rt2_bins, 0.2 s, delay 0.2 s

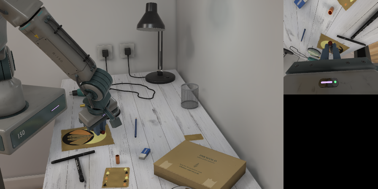R 405 17 101, -25 43 -87, -48 -83 -27, 11. Camera 884 -868 634, -32 86 -39, 94 33 -5

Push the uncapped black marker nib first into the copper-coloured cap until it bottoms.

0 133 125 137 127 100 158 255
